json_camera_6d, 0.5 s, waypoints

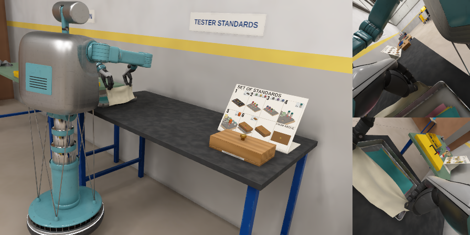R -350 -243 2075, 15 95 28, -81 -4 58, 0, tips 15 39 123, 19 54 124, 4 55 124. L -470 -202 1918, 9 98 18, -81 -3 59, 0, tips 15 -40 123, 20 -55 123, 3 -51 126. Base. Camera 548, 8 -95 -30
{"right": {"position": [-0.350, -0.243, 2.075], "rotation": [-0.565, 0.313, -0.764, -0.811, -0.038, 0.584], "gripper": 0.000, "thumb": [0.015, 0.039, 0.123], "index": [0.019, 0.054, 0.124], "middle": [0.004, 0.055, 0.124]}, "left": {"position": [-0.470, -0.202, 1.918], "rotation": [-0.582, 0.194, -0.790, -0.809, -0.035, 0.587], "gripper": 0.000, "thumb": [0.015, -0.040, 0.123], "index": [0.020, -0.055, 0.123], "middle": [0.003, -0.051, 0.126]}, "base": [0.000, 0.000, 0.000]}

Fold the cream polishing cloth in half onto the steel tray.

{"right": {"position": [-0.368, -0.235, 2.091], "rotation": [-0.564, 0.313, -0.764, -0.811, -0.038, 0.584], "gripper": 0.000, "thumb": [0.018, 0.061, 0.114], "index": [0.020, 0.040, 0.118], "middle": [0.005, 0.050, 0.121]}, "left": {"position": [-0.487, -0.194, 1.933], "rotation": [-0.581, 0.194, -0.790, -0.809, -0.035, 0.587], "gripper": 0.000, "thumb": [0.018, -0.063, 0.113], "index": [0.020, -0.045, 0.119], "middle": [0.005, -0.041, 0.120]}, "base": [0.000, 0.000, 0.000]}
